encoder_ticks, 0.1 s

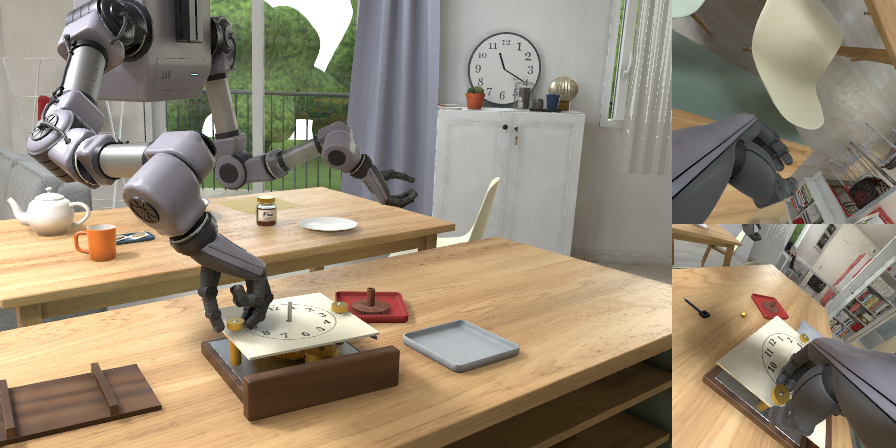R joints 23 49 66 78 -82 -69, 485 -562 944, 0 -1 -100, 64 77 -1, 28, tips 15 25 125, 22 68 125, 5 69 126, -11 40 65, -27 38 59. L joints 4 4 111 154 69 34, 557 308 998, 84 55 4, -3 -2 100, 17, tips 15 -31 124, 22 -62 125, 5 -63 125, -12 -63 121, -32 -64 109. Torso joints 537. Base. Camera 891 -1374 1301, -29 93 -23, 95 31 2
2309,2606,2795,2941,1111,1258,28,15,25,125,22,68,125,5,69,126,-11,40,65,-27,38,59,2097,2094,3314,3803,2830,2431,17,15,-31,124,22,-62,125,5,-63,125,-12,-63,121,-32,-64,109,537,0,0,2048

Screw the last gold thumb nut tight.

2426,2562,2660,2885,977,1067,28,15,25,124,22,68,125,5,69,126,-11,40,66,-27,38,59,2095,2094,3315,3804,2830,2431,16,15,-31,124,21,-62,125,5,-64,125,-12,-63,121,-32,-63,109,537,0,0,2048
